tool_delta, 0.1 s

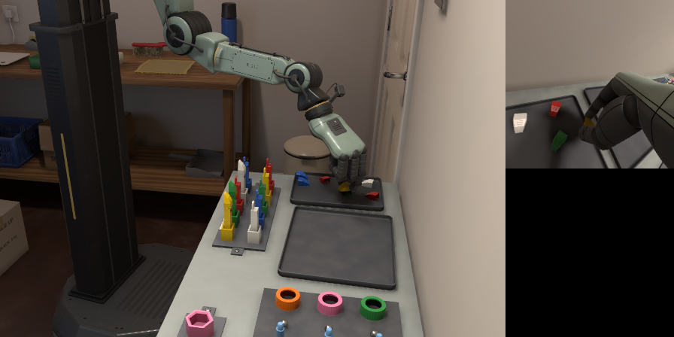R 224 557 1124, 10 99 7, 54 1 -84, 5, tips 19 39 149, 21 74 150, 8 52 82, -13 48 73. Base. Camera 617, 0 42 91, 100 -1 0

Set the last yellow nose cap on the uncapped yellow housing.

R473481471500479518495t501509497i501491497m500500496r500501497
